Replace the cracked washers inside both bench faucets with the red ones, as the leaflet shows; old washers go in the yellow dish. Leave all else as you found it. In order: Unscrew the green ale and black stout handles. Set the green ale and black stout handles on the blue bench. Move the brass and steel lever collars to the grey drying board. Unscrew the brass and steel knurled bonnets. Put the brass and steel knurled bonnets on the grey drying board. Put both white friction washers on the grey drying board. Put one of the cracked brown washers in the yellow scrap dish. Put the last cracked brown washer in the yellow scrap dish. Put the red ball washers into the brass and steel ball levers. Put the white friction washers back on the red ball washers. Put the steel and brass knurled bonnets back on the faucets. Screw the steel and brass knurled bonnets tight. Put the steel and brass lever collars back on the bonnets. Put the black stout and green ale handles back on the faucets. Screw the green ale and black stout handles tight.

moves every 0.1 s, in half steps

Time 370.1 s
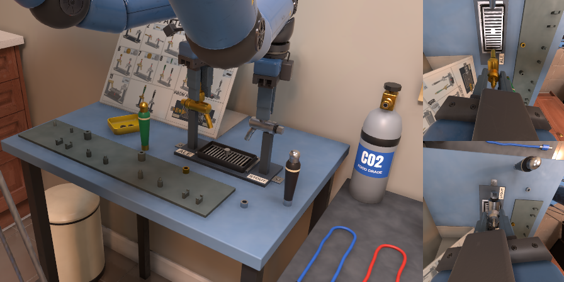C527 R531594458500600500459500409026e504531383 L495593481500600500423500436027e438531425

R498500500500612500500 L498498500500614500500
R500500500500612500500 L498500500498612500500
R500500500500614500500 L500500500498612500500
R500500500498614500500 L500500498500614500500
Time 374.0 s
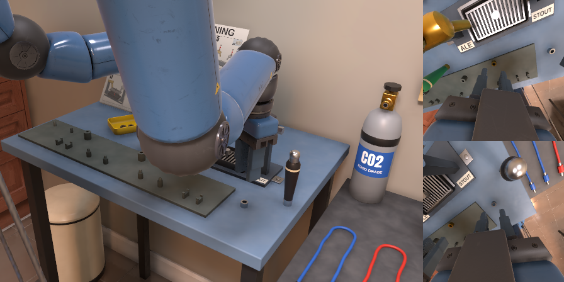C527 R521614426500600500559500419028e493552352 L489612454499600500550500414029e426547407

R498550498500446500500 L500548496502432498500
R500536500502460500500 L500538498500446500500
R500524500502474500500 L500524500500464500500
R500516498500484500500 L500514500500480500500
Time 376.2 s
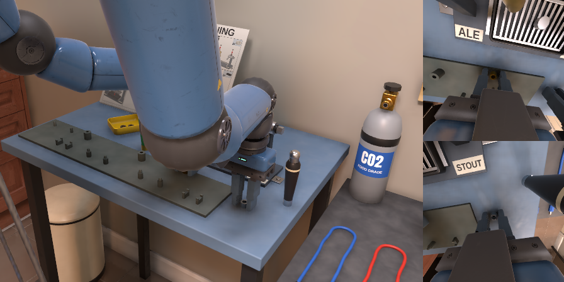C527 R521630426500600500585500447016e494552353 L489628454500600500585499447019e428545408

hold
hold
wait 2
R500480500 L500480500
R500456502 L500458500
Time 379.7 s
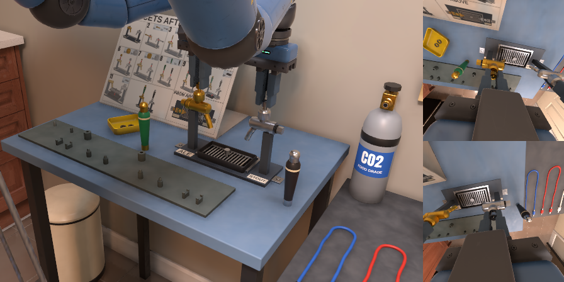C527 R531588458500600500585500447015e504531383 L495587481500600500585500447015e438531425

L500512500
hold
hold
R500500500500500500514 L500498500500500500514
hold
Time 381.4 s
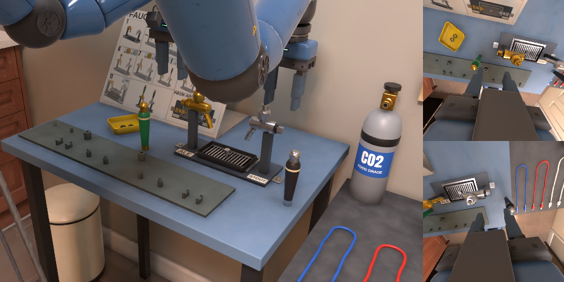C527 R538582442500600500585500447046e505539373 L477582482500600500585500447046e428539423

R530540426 L414536502
R526550442 L426546502
R518548460 L450546504
R512536474 L474538502
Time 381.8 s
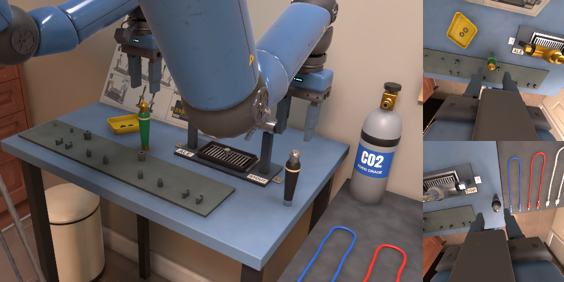C527 R543592430500600500585500447046e504546362 L463591483500600500585500447046e418545418

R506524486 L490528500
R504516492 L496518500
R502510496 L498510500
R500504500 L500506500
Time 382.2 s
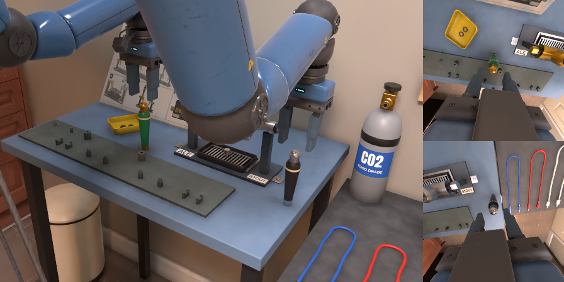C527 R543595429500600500585500447046e504547360 L462595483500600500585500447046e417546417

hold
R500500500 L500500500
hold
hold
hold
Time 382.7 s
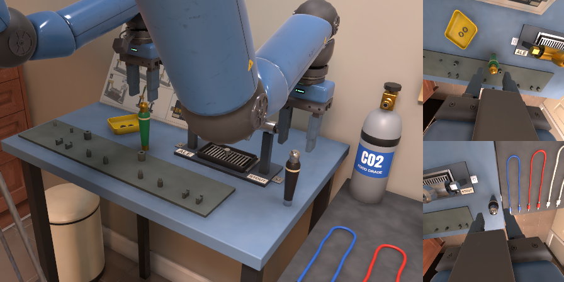C527 R543596429500600500585500447046e504547360 L462596483500600500585500447046e417546417

R500514500 L500516500
R500532500 L500534500
R500548500 L500548500
R500556500 L500556500
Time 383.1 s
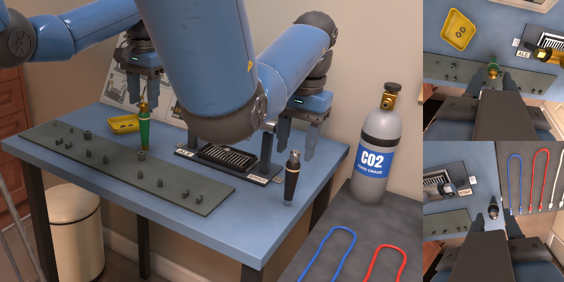C527 R543602429500600500585500447046e504547360 L462602483500600500585500447046e417546417

R500552500 L500552500
R500542500 L500540500
R500530500 L500530500
R498520498 L500522500
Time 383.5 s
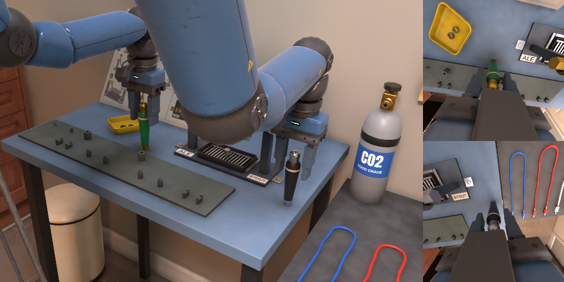C527 R544612429500600500585500447046e504547360 L462612483500600500585500447046e417546418

R498510498 L500510500
hold
hold
R500498500500500500460 L500500500500500500460
R500498500500500500460 L500500500500500500460
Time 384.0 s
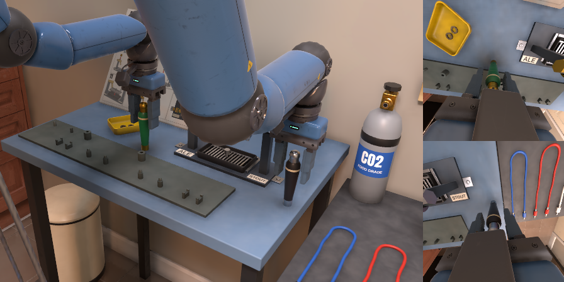C527 R543613429500600500585500447046e504547360 L462613483500600500585500447046e417546418

R500498500500500500460 L500498500500500500460
R500500500500500500460
R500500500500500500472
hold
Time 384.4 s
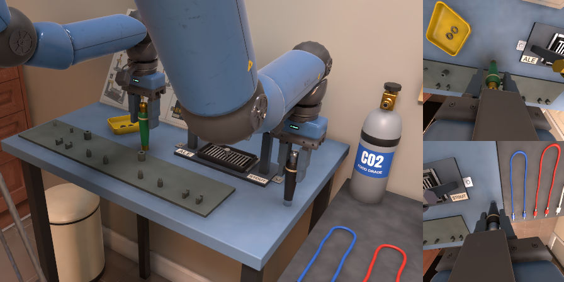C527 R543613429500600500585500447028e504547360 L462613483500600500585500447046e417546418

hold
hold
L500500498500500500470
hold
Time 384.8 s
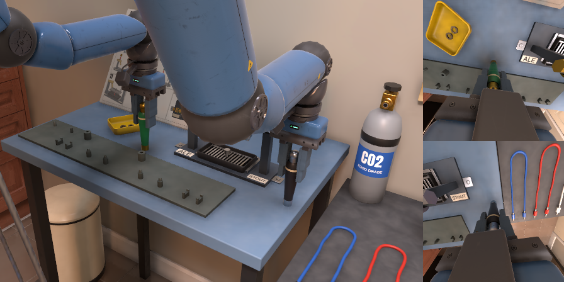C527 R543613429500600500585500447028e504547360 L462613483500600500585500447028e417546418

hold
L498500500
hold
hold
L500500500
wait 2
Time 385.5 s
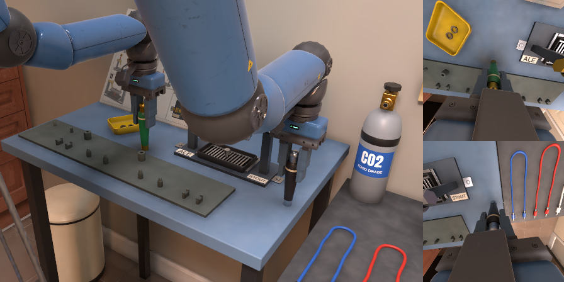C527 R543613429500600500585500447028e504547360 L462613483500600500585500447028e417546418

R500478500500492498500 L500480500500496500500
R500456500500480498500 L500458500500486500500
R500438502500456500500 L502436500500464500500
R498426502500432502500 L502422498500444500500
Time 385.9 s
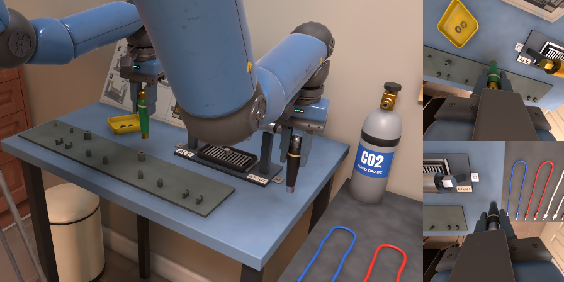C527 R543603429500600500595500470028e503547360 L462603483500600500593500465028e417546417

R496420506500420500500 L506414498500432500500
R494422512500418500500 L510412500500428500500
R494426518500418500500 L516412500502428496500
R492428522502416498500 L522414502506428494500
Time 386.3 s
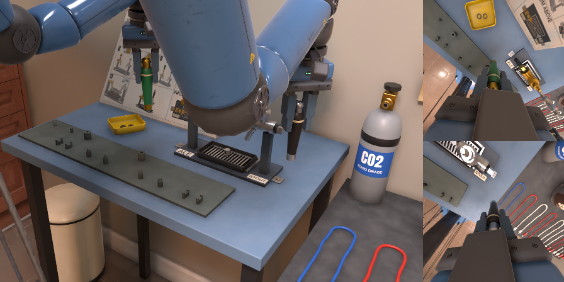C527 R542586432500600501595499532028e504545363 L465583483502600502598498518028e418545419

R490432526506416494500 L530418502510428488500
R488438532510418492500 L538422502512428482500
R484440538510418490500 L544430500510428480500
R482442546510416486500 L552440498504428482500
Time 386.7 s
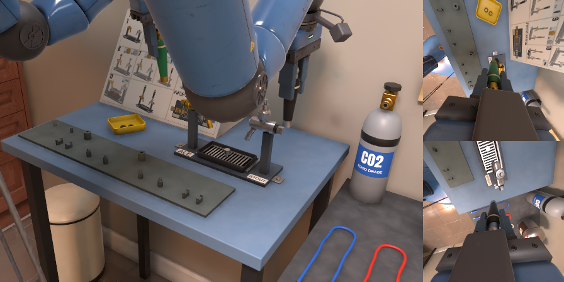C527 R539572440505599509557490582028e504543367 L474567483511599513573483566028e422543419

R482450546508418486500 L564456498496428486500
R482456548504420488500 L576470496490428488500
R478466556498422490500 L570486496488432494500
R474472560494426494500 L558498496486440500500
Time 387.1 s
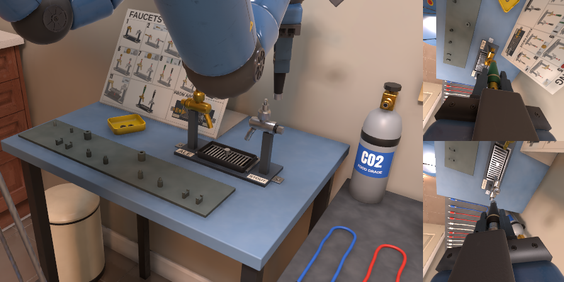C527 R535563452506599513498487599028e504538375 L489562482510599511528487595028e431537423

R476484548492438496500 L540504496486456504500
R482498532490452498500 L526504494488474504500
R488506516490466500500 L516504494492484504500
R492506508492480502500 L508506496494490504500
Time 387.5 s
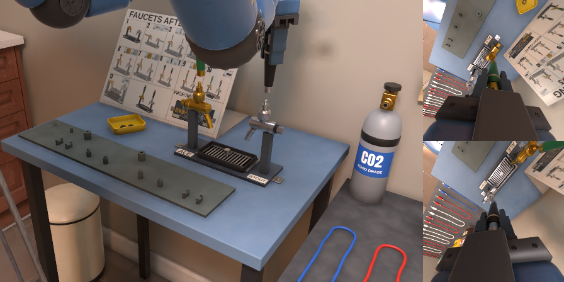C527 R531563459503600507466494594028e504532383 L495563481504600504509495599028e438531426

R496506502492490502500 L504506498496494504500
R500504500494494502500 L502504498
R500502498 L502500498500498502500
R500500498
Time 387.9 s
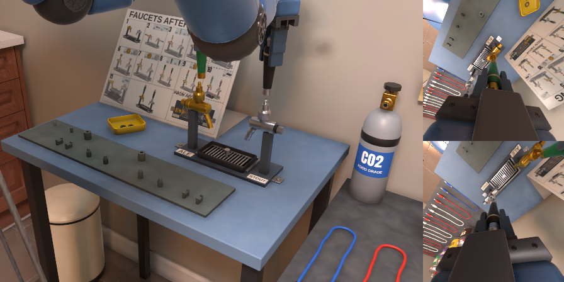C527 R531564459501600504462497593028e504530385 L495564481502600503507497600028e439529426

hold
hold
hold
R500508498496500502500 L496508500496500502500
R500516498492500502500 L494516500494500504500
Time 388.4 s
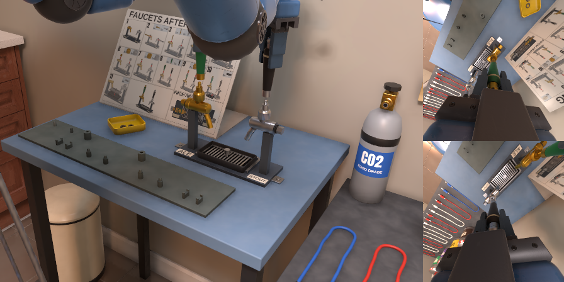C527 R531566458500600502462499593028e505529385 L495565481501600501507499600028e439529427

R500520500 L496520500
R498522500 L498520500
R498514498 L500512500
hold
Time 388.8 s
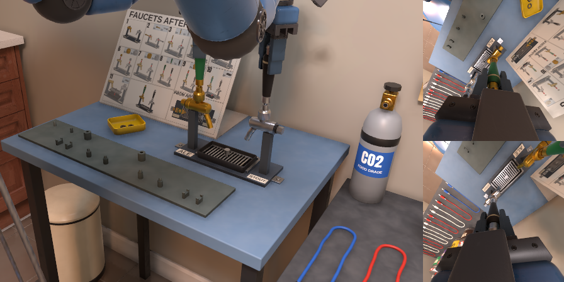C527 R531568458501600501462500593027e505529385 L495568481501600501507499600028e439529427

hold
R500506500500548502500 L500504500498548500500
R500506498500596502500 L500504500500596500500
R498506498500612502500 L500504500500612500500
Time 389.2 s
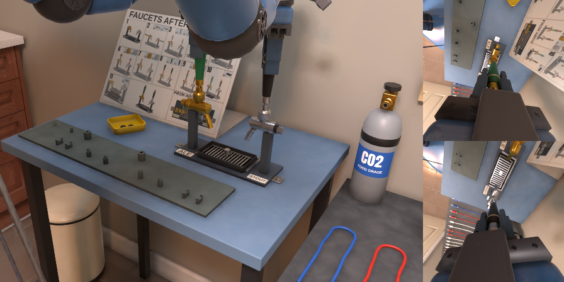C527 R531568458500600500508500600027e505529385 L495568481501600500550499586028e439529427

R498506498500614502500 L500504500500614502500
R498506500500614500500 L500504500500614500500
R498506500500614500500 L500504500500616500500
R498506500500614500500 L500502500500616500500
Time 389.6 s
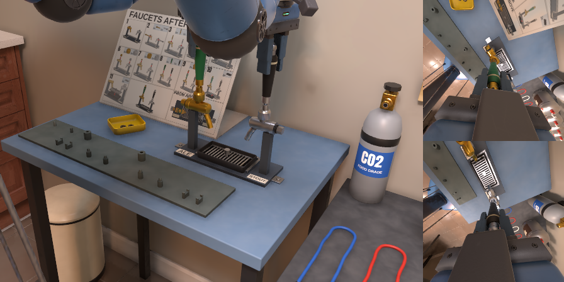C527 R531568458500600500581500559027e505529385 L495568481500600500599499517028e439529427

R498506500500614500500 L500502500500614500500
R500506500500614500500 L500502500500614500500
R500504500500614500500 L500502498500614500500
R500504500500616500500 L500502498500612500500
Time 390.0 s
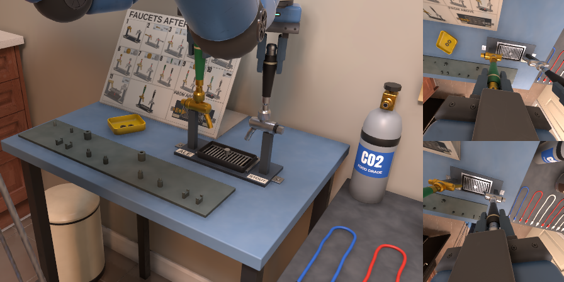C527 R531569458500600500597500477027e505529385 L495568481501600500577500436028e439529427

R500504500502616500500 L500502498500614500500
R500504500502614500500 L500502498500614500500
R500504500500614500500 L500502498500612500500
R500504500500614500500 L498502498500612500500
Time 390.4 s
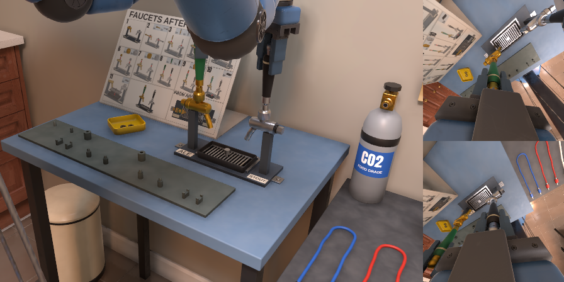C527 R531569458500600500545500411027e505529385 L495569481500600500501500400028e439529427

R500504500500614500500 L498502500500614500500
R500504500500614500500 L498502500500614500500
R500504500500614500500 L498502500500612500500
R500504500500616500500 L498502500500614500500
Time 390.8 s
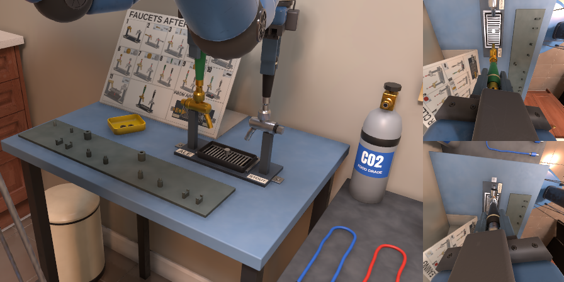C527 R531569458500600500461500408027e504529385 L495569481500600500424500435028e439529427

R500504500500616500500 L498502500500614500500
R500504500500614500500 L498502500500612500500
R500504500500614500500 L498502500500612500500
R502504500500614500500 L498502500500614500500
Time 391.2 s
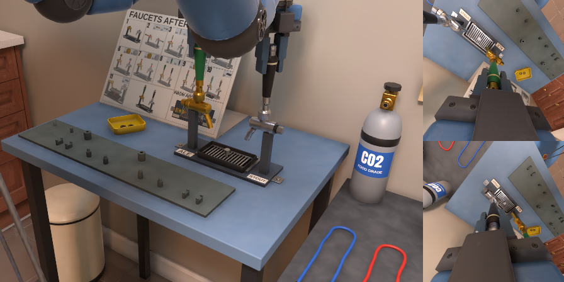C527 R531569459500600500405500470027e505529386 L495569481500600500401500516028e439529427

R502504500500606500511 L498502500500606500511
R500504500500566500500 L500502500500564500500
R500504500500524500500 L500502500500522500500
hold
